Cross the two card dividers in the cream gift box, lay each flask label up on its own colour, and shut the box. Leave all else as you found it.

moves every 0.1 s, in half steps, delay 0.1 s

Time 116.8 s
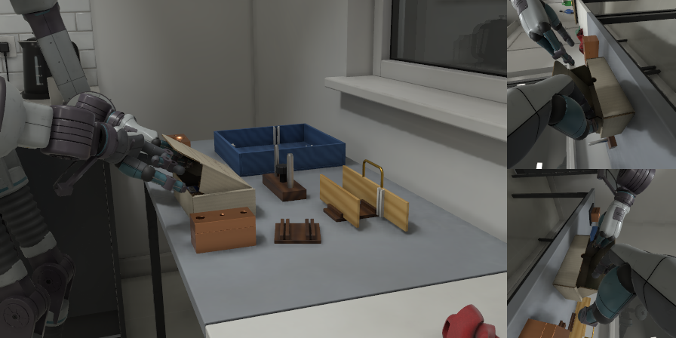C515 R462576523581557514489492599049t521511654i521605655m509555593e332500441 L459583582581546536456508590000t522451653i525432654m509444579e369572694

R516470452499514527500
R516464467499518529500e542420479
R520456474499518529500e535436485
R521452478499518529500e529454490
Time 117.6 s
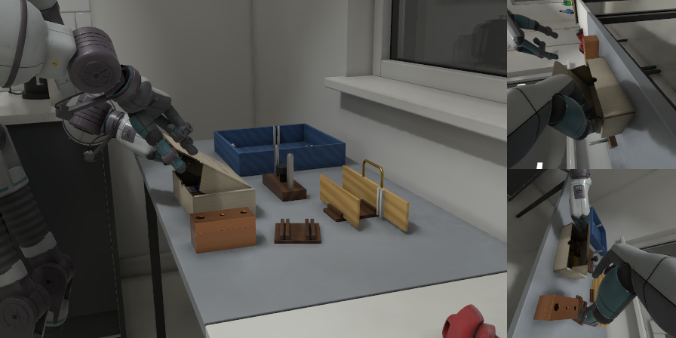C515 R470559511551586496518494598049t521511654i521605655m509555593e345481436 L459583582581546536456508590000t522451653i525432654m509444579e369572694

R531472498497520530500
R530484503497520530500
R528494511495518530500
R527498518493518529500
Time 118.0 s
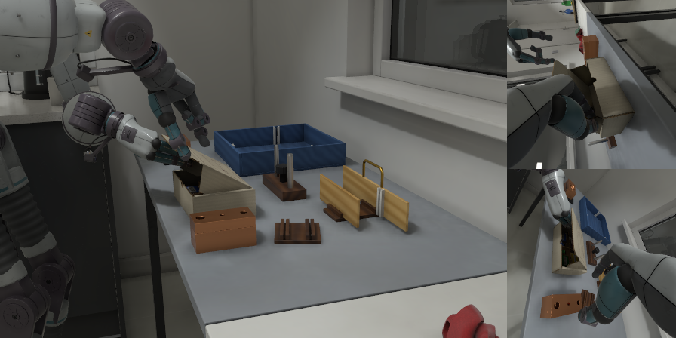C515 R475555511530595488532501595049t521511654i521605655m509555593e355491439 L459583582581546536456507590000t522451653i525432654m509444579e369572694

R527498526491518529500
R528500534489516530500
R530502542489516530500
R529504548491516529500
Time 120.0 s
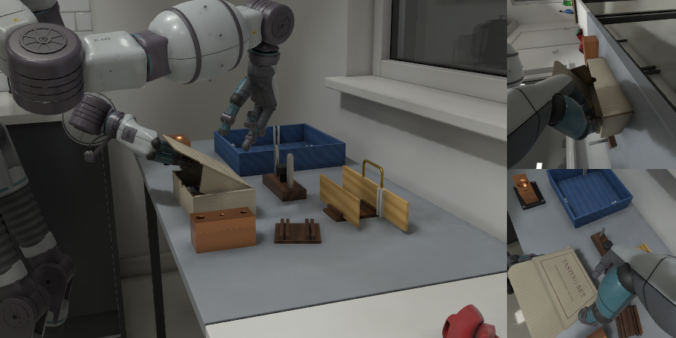C515 R492562555451583472548552571049t521511654i521605655m509555593e419517485 L459583582581547536456508590000t522451653i525432654m509444579e369572694

hold
hold
R507522527494508510500
R512544553488516518500
R512554561487518522500e544514565
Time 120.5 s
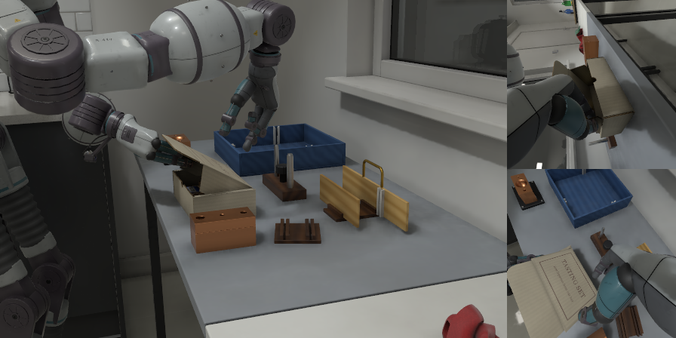C515 R493565558447580472548555568049t521511654i521605655m509555593e423519492 L458583582581546536456507590000t522451653i525432654m509444579e369572694

R508548547487518520500
R503542528490516515500
R501538512492512510500
R496538501
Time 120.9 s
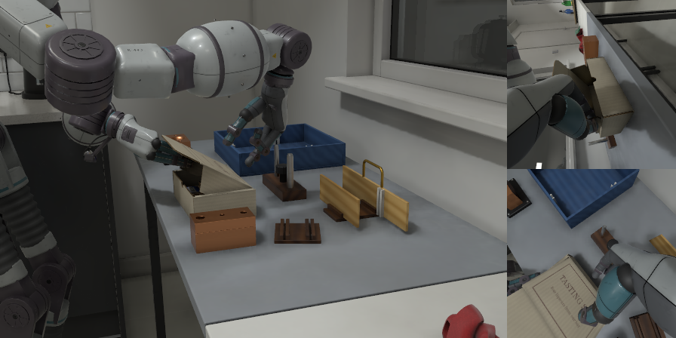C515 R494574567433569473547568557049t521511654i521605655m509555593e428521501 L459583582581547536456508590000t522451653i525432654m509444579e369572694

R489538499
R484534494500500500500
R481528492
R486518493
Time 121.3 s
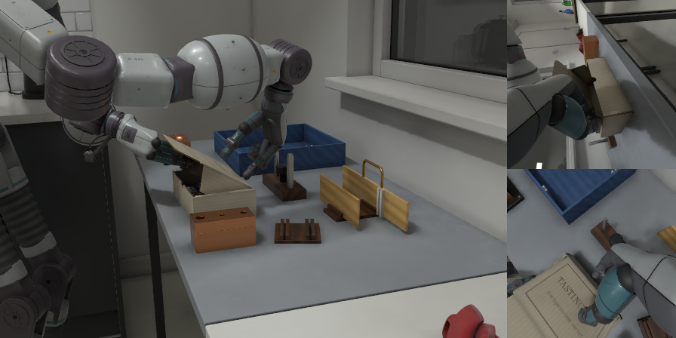C515 R491582567431568474547569555049t521511654i521605655m509555593e425524501 L459583582581547536456508590000t522451653i525432654m509444579e369572694

hold
hold
hold
Lt503494498i501504498
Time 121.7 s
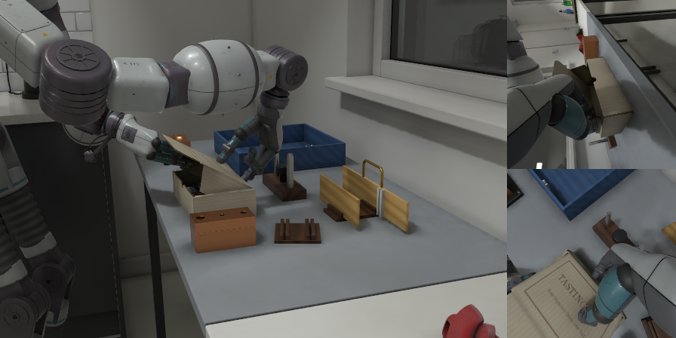C515 R490583566431568474547569555049t521511654i521605655m509555593e425525500 L459583582581547536456508590000t522451653i525432654m509444579e369572694

Lt501498499i500501499
Lt500501500i500499500
hold
Lt501501500i500499500
Li500499500
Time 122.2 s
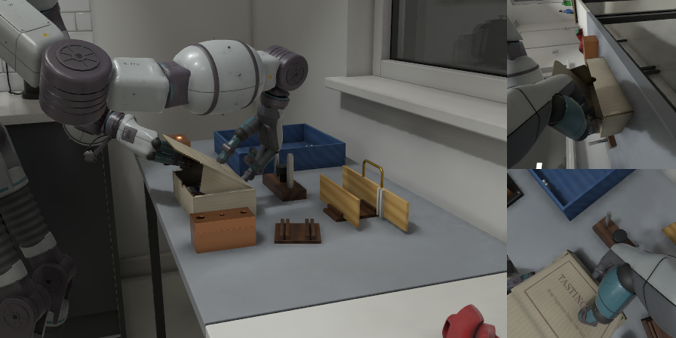C515 R490583566431568474547569555049t521511654i521605655m509555593e425525500 L459583582581547536456507590000t522453653i525431654m509444579e369572694

Lt501502500i500497500
Lt500507500i499493501m500502503
Lt500513500i498489501m500501504
Lt499513500i498488500m500501509
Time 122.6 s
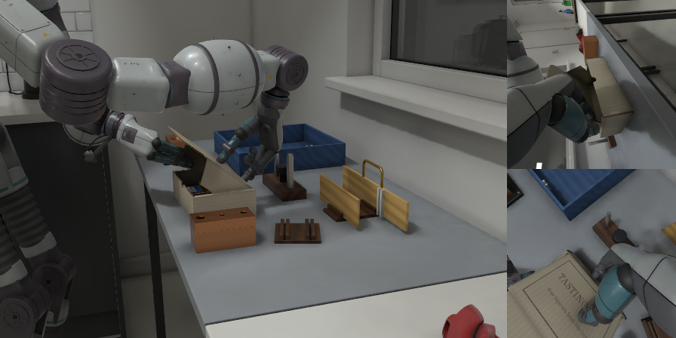C515 R490583566431568474547569555049t521511654i521605655m509555593e425525500 L459583582581547536456508590005t522460653i524424655m509445581e369572694

Lt499512500i498488500m500499506
Lm500500504
Lm500500503
Lm500500503
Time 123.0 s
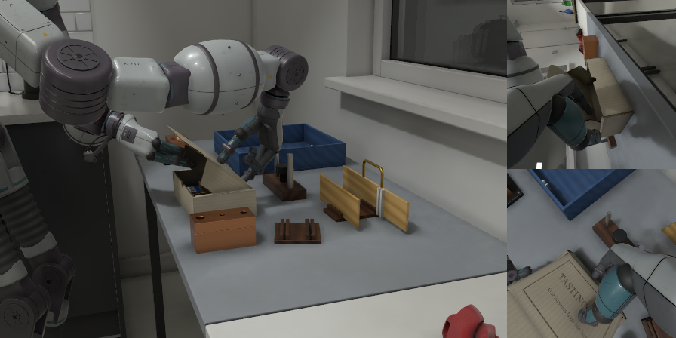C515 R490583566431568474547569555049t521511654i521605655m509555593e425525500 L459583582581547536456508590023t521472653i522412655m509445588e369572694

Lm500500503
Lm500500503
Rt501500500
Lm500500502
L498500501
Rt501500499 L491498498
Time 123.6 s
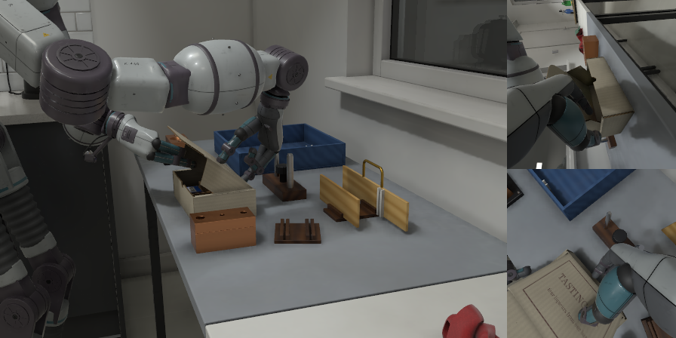C515 R490583566431568474547569555049t521511654i521605655m509555593e425525500 L459583582581547536456508590023t521472653i522412655m509445593e369572694

L480494493
L468490488
Rt499500501 L458488488
Rt499500501 L455486495497498505500e480504493
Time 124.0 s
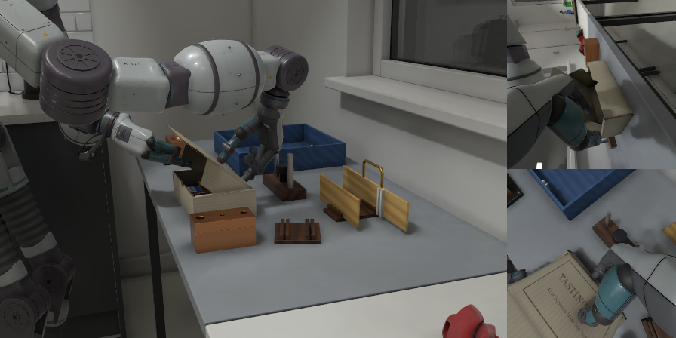C515 R490583566431568474547569555049t522511653i521605655m509555593e425525500 L454582581581547536456508590023t521472653i522412655m509445593e365573692

L457484509494494510500e477502500
L456480538492492517500e468498521
L450480563489490521500e459492542
R498500501501502498500 L458480554488494524500
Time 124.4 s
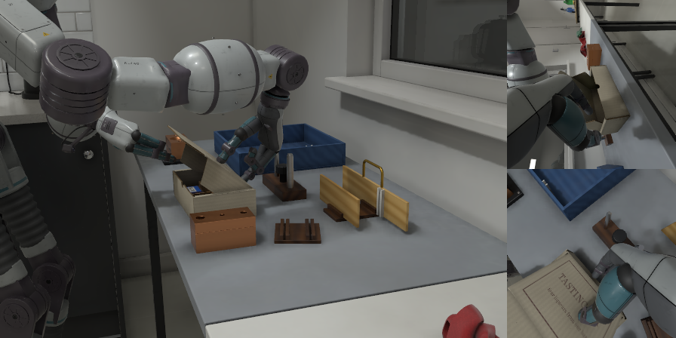C515 R490583566431568474547569555049t522511654i521605655m509555593e425524500 L444578585575555536452508587023t521472653i522412655m509445593e359573697

R498500501505502495500 L470482528489498528500
R500502500500500500500 L499502502500500500500
R502500501497498503500
hold
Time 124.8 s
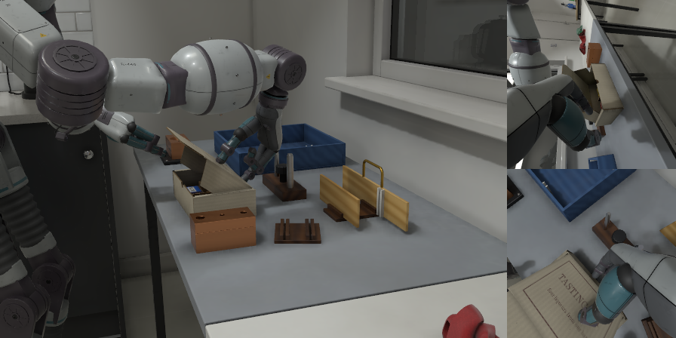C515 R490583566431568474547569555050t521510654i521605655m509555593e425524500 L441577588572560535451508587023t521473653i522412655m509445593e358572698

R499498502500500500500
hold
L501500504499500502500
R497500503503502497500 L502498506493500514500
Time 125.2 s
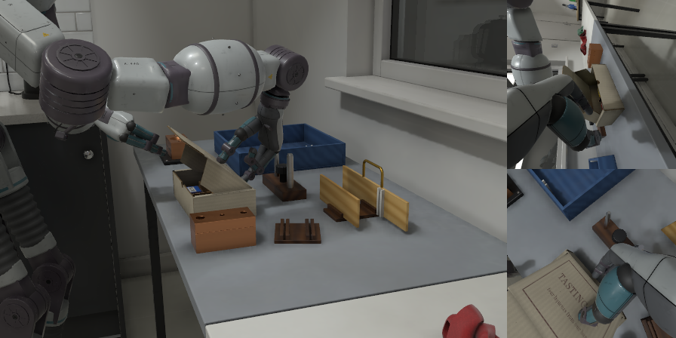C515 R490583566431568474547569555049t521510654i521605655m509555593e425524500 L441577588572560535451508587023t521473653i522412655m509445593e358572698

R494500502505504495500 L500492508486502524500
R494500502507504494500 L500488506481504530500
R494502502507506494500 L501488510481504530500
R495502503509506494500t501500499 L500490508483508531500
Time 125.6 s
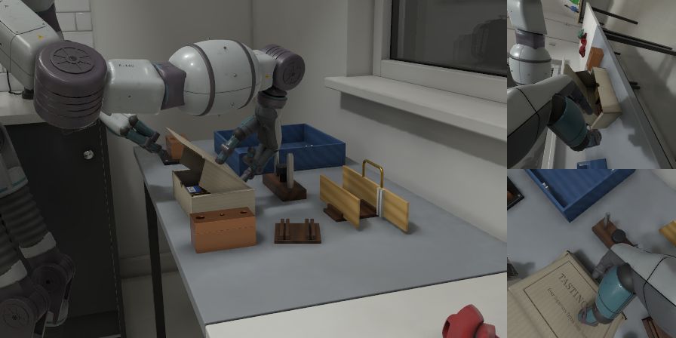C515 R490583565433571478550565557049t521510654i521605655m509555593e422526497 L440576587561574527451509586023t521473653i522412655m509445593e360572699

R495504505509506494500 L499490504488512532500
R503500510496500501500 L500502508498500501500
Rt500503500
R505498513
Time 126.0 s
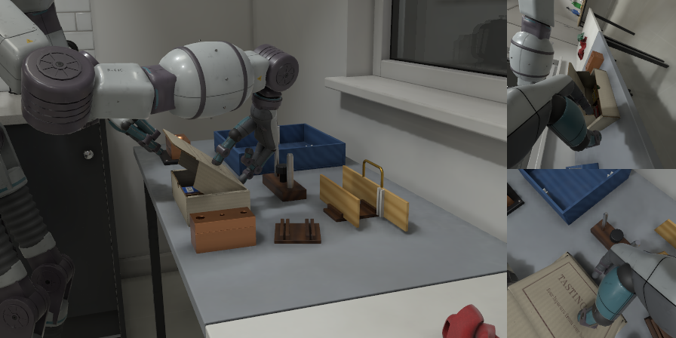C515 R489583565434572480552564557050t522509653i521605655m509555593e421526497 L440575587557578524451509587023t521473653i522412655m509445593e361571699

R502500508500500500500
hold
R500498508t499502501 L502498506
L504496501
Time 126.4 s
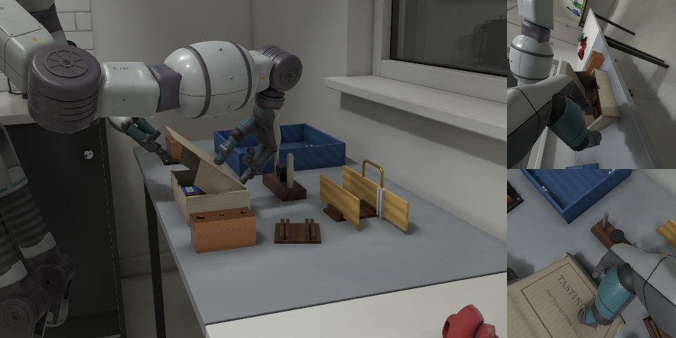C515 R489583565433572480552564557050t522510653i521605655m509555593e421526497 L440575587557578524451509587023t521473653i522412655m509445593e361572699

L505494495
L505492488
hold
hold
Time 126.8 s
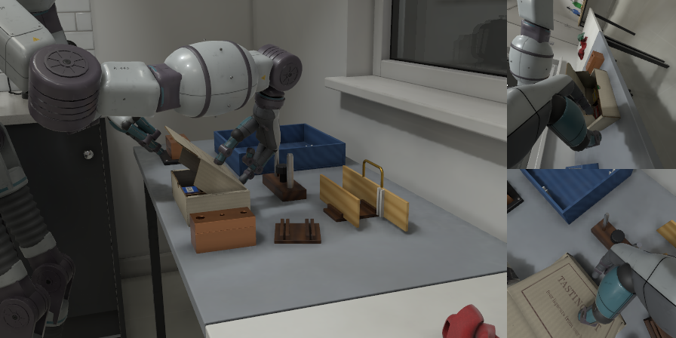C515 R489583567433572480552564557049t521511654i521605655m509555593e421526497 L440574586557579524451509587023t521473653i522412655m509445593e362573695

hold
Rt500499500
R499500498 L499500496501500502500
R496502493500502500500 L492494486504502507500
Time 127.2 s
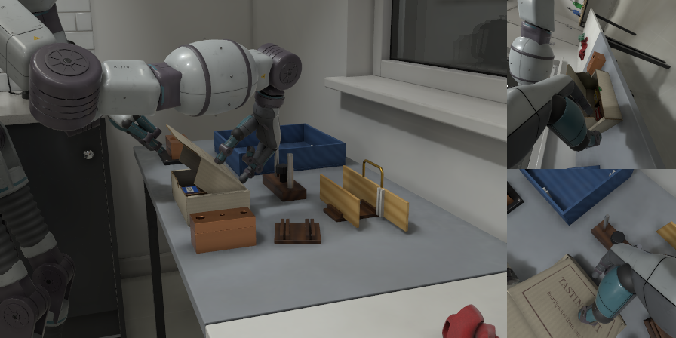C515 R490583566434572480552564557048t522512654i521605655m509555593e421526497 L440574585557579524451509587023t521473653i522412655m509445593e362573695

R493502487500504500500t500499499 L484488471506504515500
R489504482502506499500t500499499 L484486461507504519500
R490506484502506499500 L487488458508504521500
R491506488505506497500t499499500 L491490457504506522500
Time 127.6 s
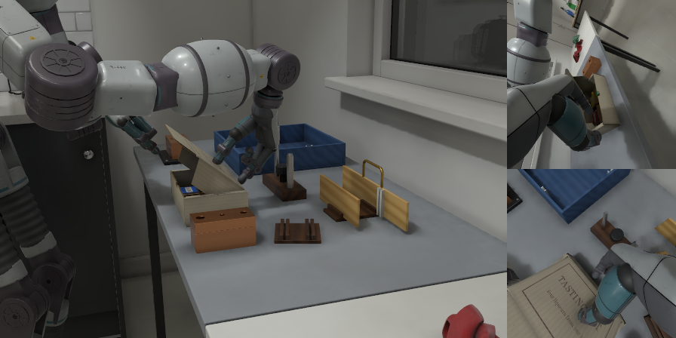C515 R488583564433572482554564555049t522510653i521605655m509555593e419526494 L437572579549583526453501588023t521473653i522412655m509445593e368575683

R492506494509506494500 L493494458497512521500
R490506494512506489500 L497496457491516521500
R490508494513508486500 L501496456487520522500
R490508492514508484500t499501500 L504496453483522523500e549488497
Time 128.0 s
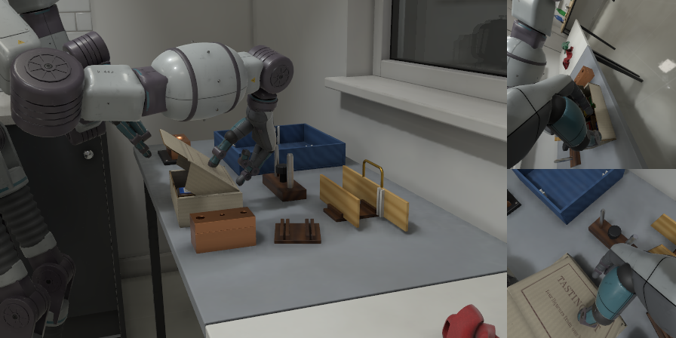C515 R487584563436577490560557556050t521509653i521605655m509555593e412528488 L436571570538590519461496592023t521473653i522412655m509445593e373575675

R490510492516508483500 L509498456483522523500e567480511
R490510494514506484500t499501500 L517500462487514522500e560482501
R491512496513504486500 L524504465491504519500e555484490
R493508496513504486500 L533506467494500518500e560480491
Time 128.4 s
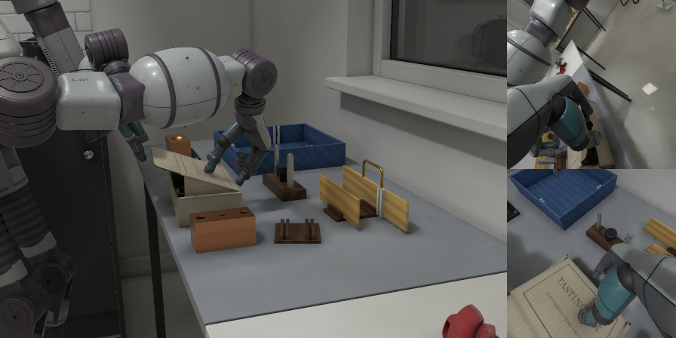C515 R486585562445584500568545558050t521510653i521605655m509555593e404531482 L437571560525597506473500596023t521473653i522412655m509445593e386571674

R493508496513504486500t499502501 L542510470494500518500e558478491
R493508498513504486500 L551512472494500516500e565472502
R493512498513504488500 L552514478494500516500e559472503
R496508499508502492500t500501500 L536508488e535482501
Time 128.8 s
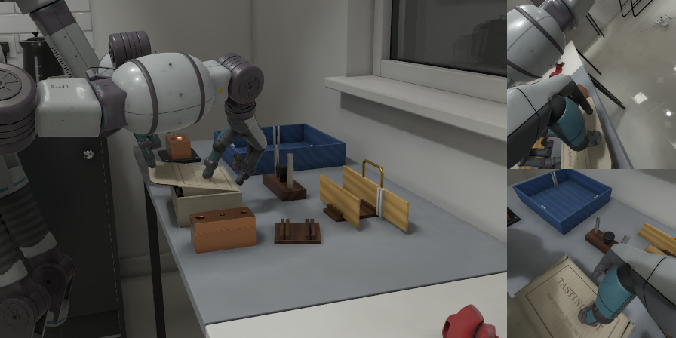C515 R485587562453588508573534560048t520511654i521605655m509555593e397533478 L446573554513599503473500596023t521473653i522412655m509445593e399566673

Rt501500500
hold
Rt501501500
hold
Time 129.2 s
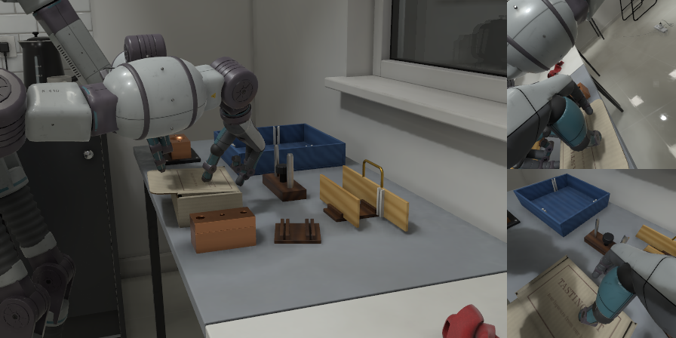C515 R485587562455589511574531560049t520511654i521605655m509555593e396533478 L449574553510599502473501596023t521473653i522412655m509445593e401565673

hold
Rt502501499 L502502501
hold
hold
